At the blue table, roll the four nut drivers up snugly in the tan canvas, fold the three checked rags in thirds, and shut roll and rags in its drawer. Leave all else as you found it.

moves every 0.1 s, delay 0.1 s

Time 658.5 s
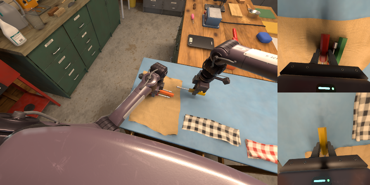C559 R586643339499600500468499405024e611544276 L528656345500600500532500595028e468615276

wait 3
L498501498
hold
hold
R497499499 L498495498
R495499500 L498490498
R494499500 L499487499
R494498499 L499486499
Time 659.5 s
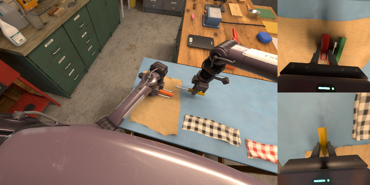C559 R585643340499600500468499405024e610544276 L527654344500600500532500595028e468615276

R493498499 L498486500
R492499500 L498487501
R487499501 L496490504
R481499502 L494491509500500499504
R475499502 L492494513
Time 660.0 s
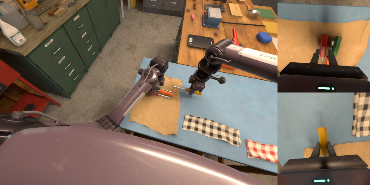C559 R580643340499600500468499405024e609545278 L526647346500600500532500595028e469615278

R471499502 L491496516500500500506
R470498503 L490497517
R471498503 L490497517
R471499502 L490498516500499500500
R470499502e481500514 L490497517500499500504
